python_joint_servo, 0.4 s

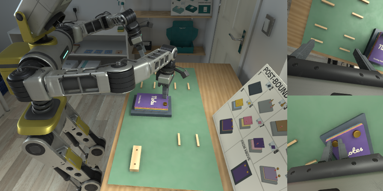R joints 95 7 -98 63 -82 85 78, 528 -19 60, -1 0 -100, -39 -92 1, 17. L joints 87 55 -70 119 -101 97 60, 443 214 157, 34 0 -94, -2 -100 0, 110. Torso joints 407. Base. Camera 393 -793 615, 3 81 -58, 100 -5 -2
right.servo_j([1.650, 0.130, -1.719, 1.097, -1.434, 1.491, 1.355])
right.gripper.move(0.017)
left.servo_j([1.522, 0.959, -1.215, 2.076, -1.757, 1.697, 1.044])
left.gripper.move(0.110)
torso.move(0.407)
base.move(0.000, 0.000, 0.000)

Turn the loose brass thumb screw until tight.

right.servo_j([1.660, 0.127, -1.739, 1.095, -1.414, 1.475, 2.078])
right.gripper.move(0.000)
left.servo_j([1.521, 0.960, -1.216, 2.076, -1.758, 1.695, 1.043])
